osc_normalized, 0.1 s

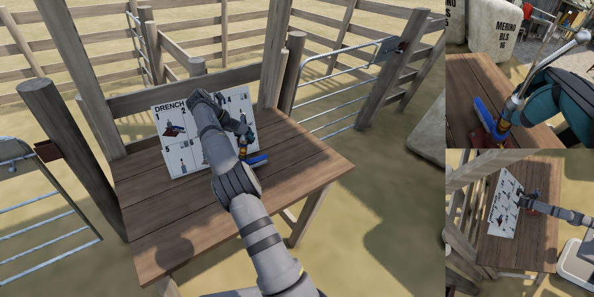R 599 -17 208, 29 -32 -90, -64 -77 7, 26, tips 13 18 105, 18 56 105, 4 57 105. Base. Camera 23 147 710, 72 -11 -68, -15 -99 0

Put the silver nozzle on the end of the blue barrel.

[-0.001, 0.003, -0.001, 0.013, -0.001, 0.178, 0.28, -0.003, -0.014, 0.001, 0.000, 0.000, 0.000, 0.000, 0.000, 0.000, 0.000, 0.000, 0.000]
